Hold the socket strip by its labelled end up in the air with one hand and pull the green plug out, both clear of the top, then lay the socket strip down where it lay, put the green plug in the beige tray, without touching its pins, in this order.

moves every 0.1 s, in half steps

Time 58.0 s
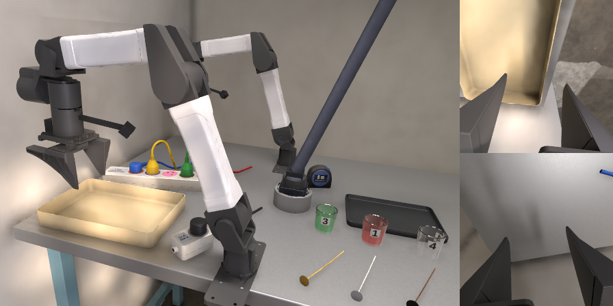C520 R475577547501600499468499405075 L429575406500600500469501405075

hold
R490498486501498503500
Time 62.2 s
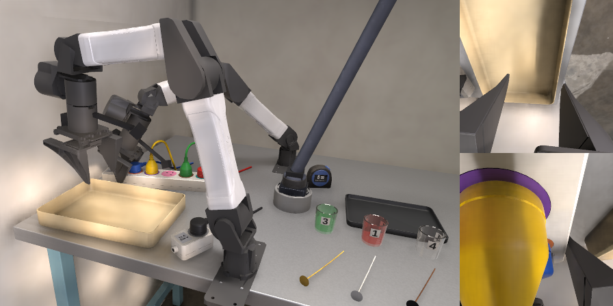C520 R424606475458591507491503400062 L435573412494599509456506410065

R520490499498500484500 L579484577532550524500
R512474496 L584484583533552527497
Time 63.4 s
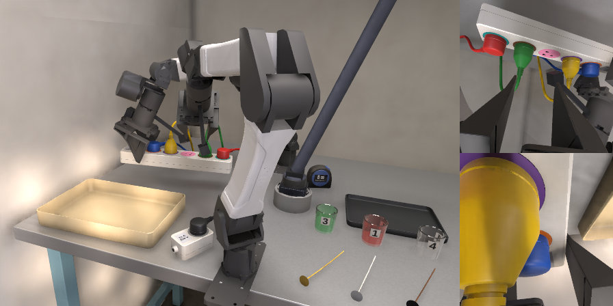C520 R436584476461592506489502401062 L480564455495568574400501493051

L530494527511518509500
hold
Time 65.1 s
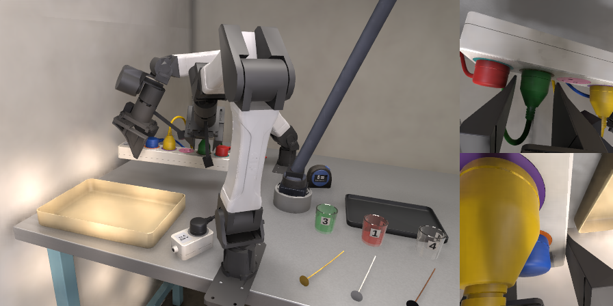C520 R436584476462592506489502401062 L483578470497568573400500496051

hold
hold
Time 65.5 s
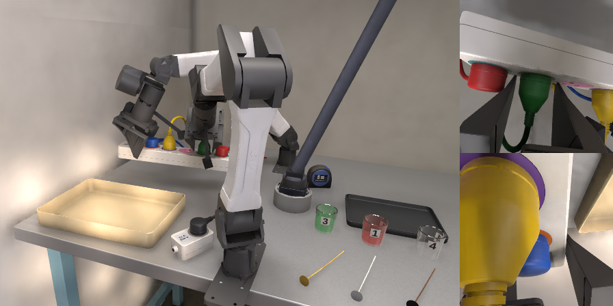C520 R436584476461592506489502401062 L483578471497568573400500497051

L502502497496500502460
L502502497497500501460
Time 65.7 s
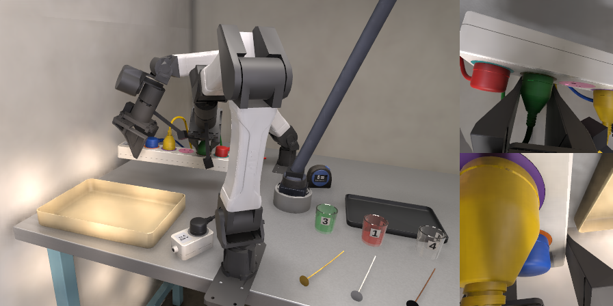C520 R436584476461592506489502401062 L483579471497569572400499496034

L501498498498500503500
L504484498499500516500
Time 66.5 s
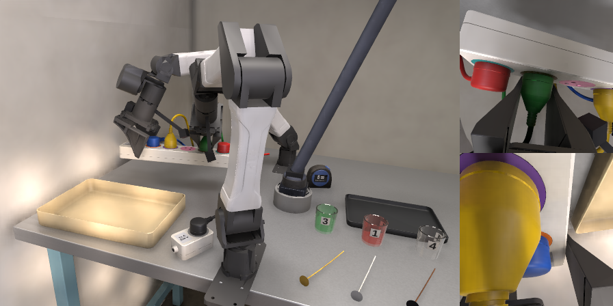C520 R438583475463593504488499401062 L485575469498572569400500497034

L488494511505498474500
L493486514508500496500
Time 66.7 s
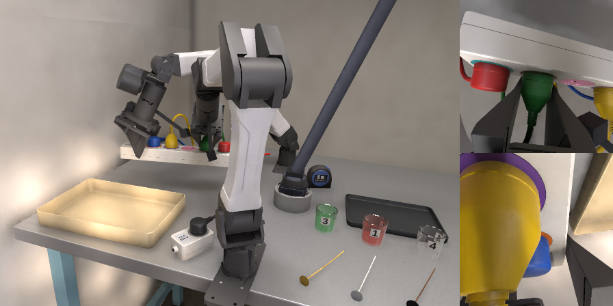C520 R438583475463593504488500401062 L484575469502572569400506496034

L497474512511500531500
L494484508507498512500
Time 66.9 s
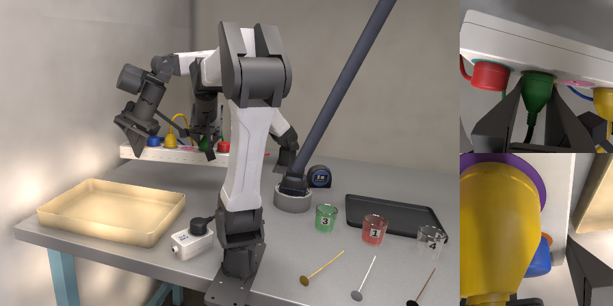C520 R438583475463593504488500401062 L485575469498572569400500497034

L488496511505496474500
L493486514508500496500
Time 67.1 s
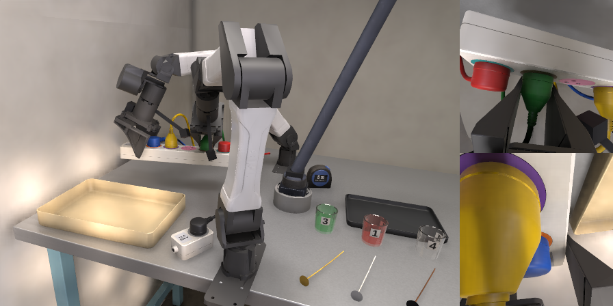C520 R438583475463593504488500401062 L484575469502572569400506496034

L498474513511502531500
L493484510507498512500
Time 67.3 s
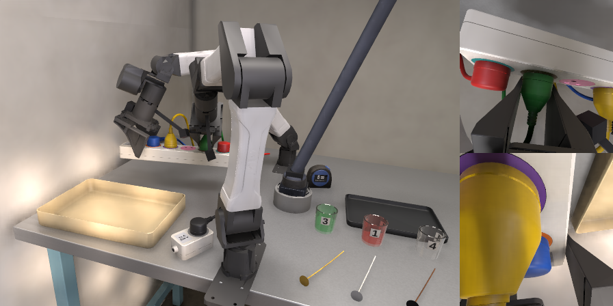C520 R438583475463593504488500401062 L485574469498572569400500497034

L489494512505496474500
L493486514508500496500
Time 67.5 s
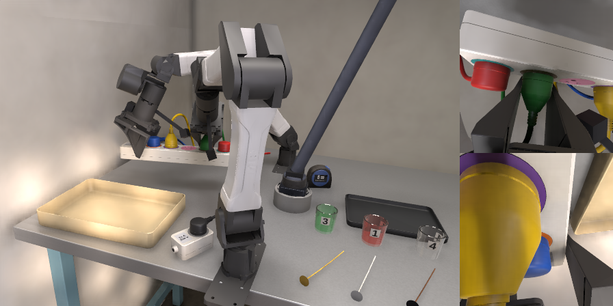C520 R438583475463593505488500401062 L484574469502572569400506496034

L498474511509502533500
L493484510507498512500
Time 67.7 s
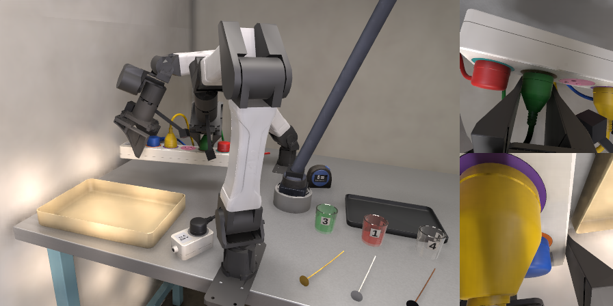C520 R438583475463593504488500401062 L485574469498572569400500497034

L488494511505496474500
L493486514508500496500
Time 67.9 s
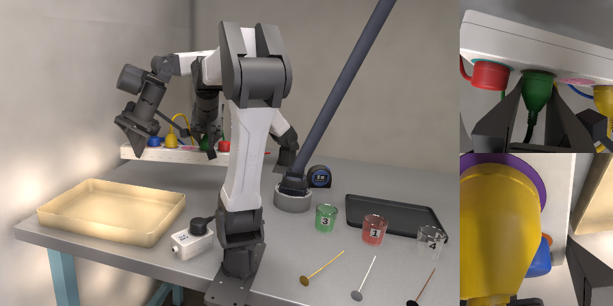C520 R438583475463593505488500401062 L484574469502572569400506496034

L498474511511502531500
L494484508507498512500
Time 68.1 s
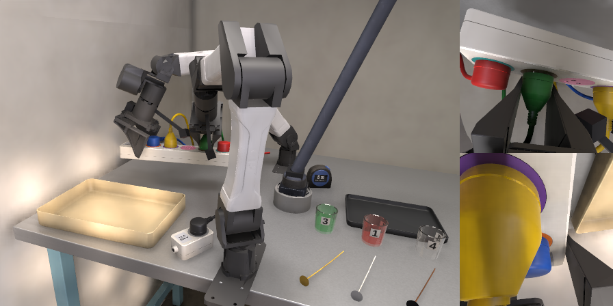C520 R438583475463593504488500401062 L485574469498572569400500497034

L488494511505496474500
L493486514508500496500
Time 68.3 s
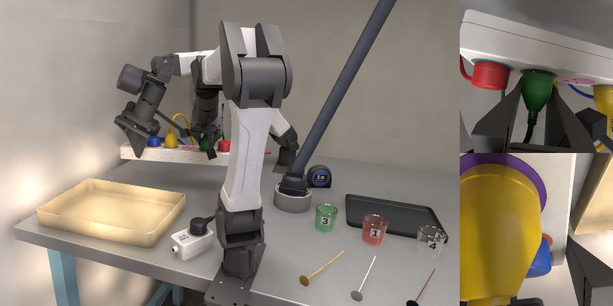C520 R438583475463593505488500401062 L484574469502572569400507496034

L498474511511502531500
L493484510507498512500
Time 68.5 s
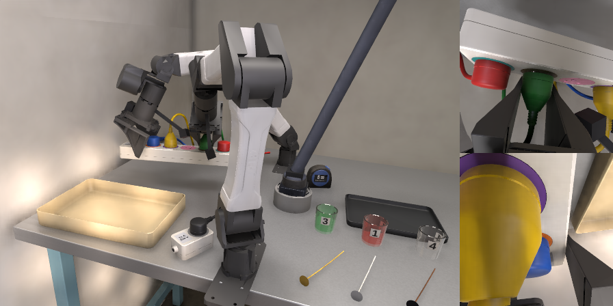C520 R438583475463593504487500401062 L485573469498572569400501497034

L489494512504496476500
L493484514508500496500
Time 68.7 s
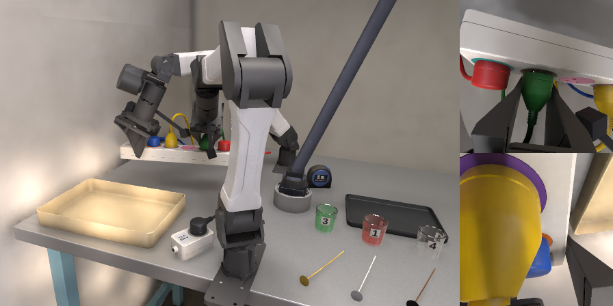C520 R438583475463593504488500401062 L484574469502572569400506496034

L498472511511502531500
L493482510507498512500
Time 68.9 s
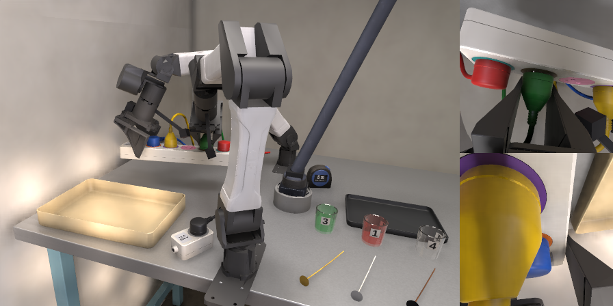C520 R438583475463593504487499401062 L485573469498572569400501497034

L488494514505496474500
L492484516509500494500
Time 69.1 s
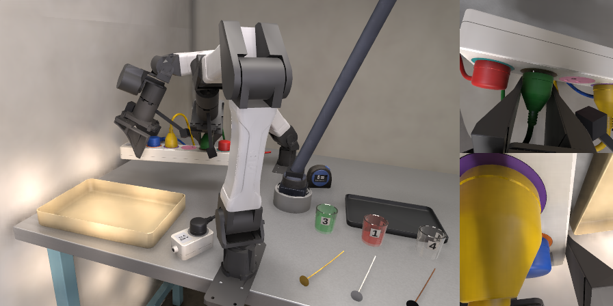C520 R438583475464593504488500401062 L484573469502573569400507496034

L497472512511502531500
L492482512508498513500
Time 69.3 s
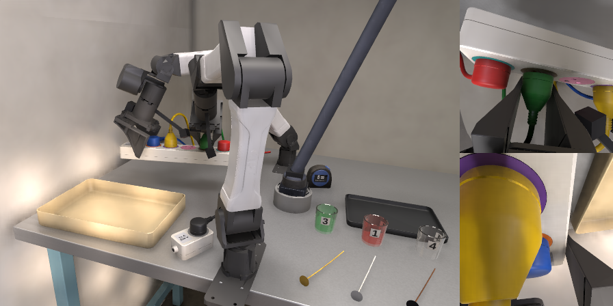C520 R438583475463593504487499401062 L485573469499573569400501497034

L488492514507496476500
L492484516508500496500
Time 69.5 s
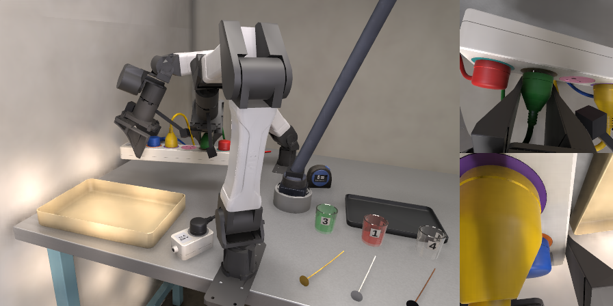C520 R438583475464593504488500401062 L484573469502573569400507496034

L497472512511502531500
L492482512508498513500
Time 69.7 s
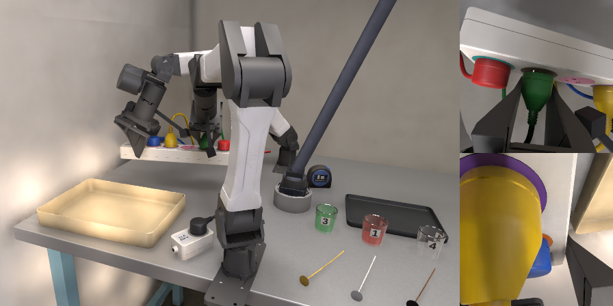C520 R438583475463593504487499401062 L485573469499573569400502497034

L488492514507496476500
L492484516509500494500
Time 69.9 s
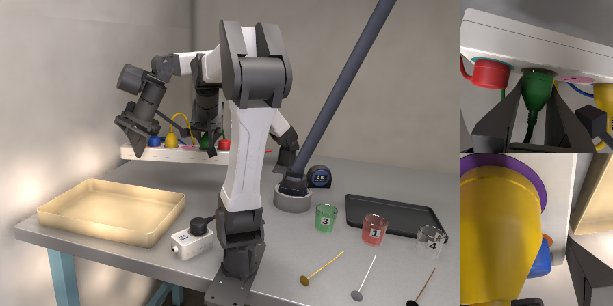C520 R438583475464593504488500401062 L485573469502573569400507496034

L497472512511502531500
L492480512508498513500
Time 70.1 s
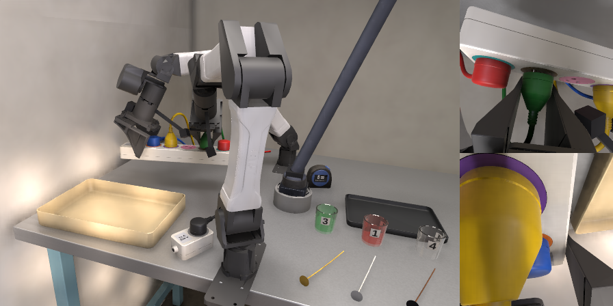C520 R438583475464593504487499401062 L485572469499573569400502497034

L487492513507496476500
L492482516509500497500
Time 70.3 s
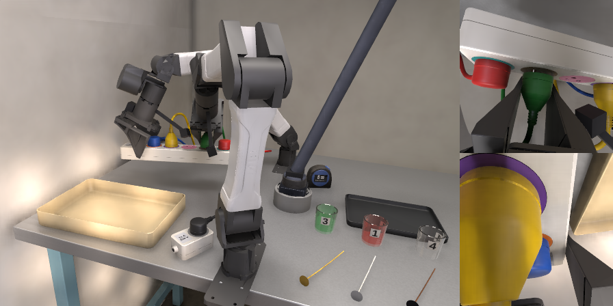C520 R438583475464593504488499401062 L485572469503573569400508496034

L497470512511502534500
L492480512508498513500
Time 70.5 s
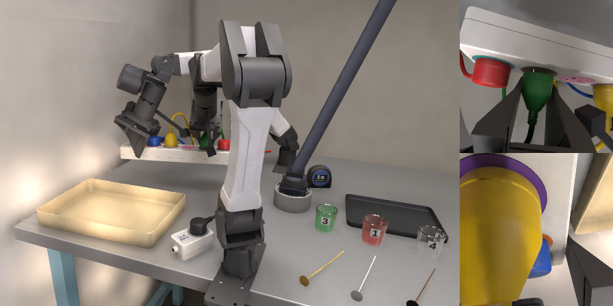C520 R438583475464593504487499401062 L485572469499573569400501497034

L487490516507496476500
L491482518509500497500
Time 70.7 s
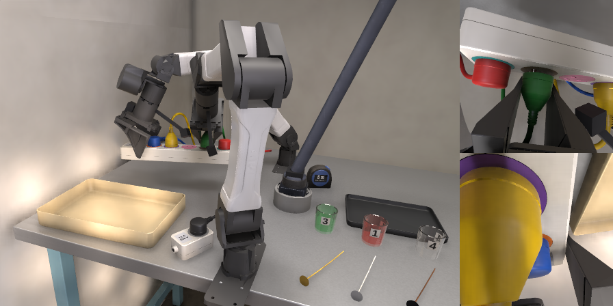C520 R438583475464593504488499401062 L485572469503573568400508496034

L496470514512502532500
L491480513508498513500
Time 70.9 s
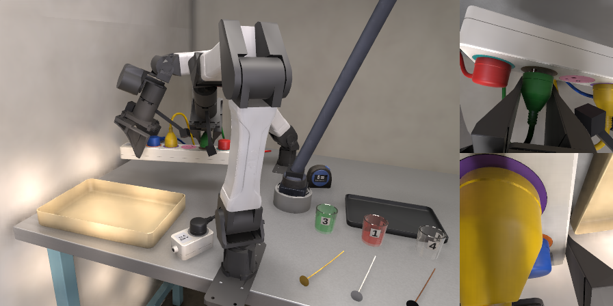C520 R438583475464593504487499401062 L485572469499573569400502497034

L486492517506496473500
L488490518507498478500
